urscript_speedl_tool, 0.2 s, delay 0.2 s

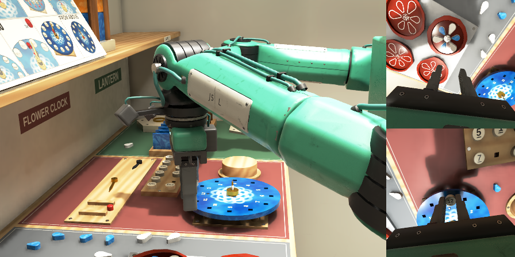R -11 369 933, 0 100 1, 16 -1 99, 21. L -15 299 681, 0 100 0, -11 0 99, 36. Base. Camera 435, -1 26 96, 100 3 0

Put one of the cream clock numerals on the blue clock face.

speedl(in_tool([0.000, -0.001, 0.006, 0.00, 0.00, 0.00]), a=5) # right
rq_move(254) # right
speedl(in_tool([0.000, 0.000, 0.000, 0.00, 0.00, 0.00]), a=5) # left
rq_move(171) # left
set_base([0.000, 0.000, 0.00])
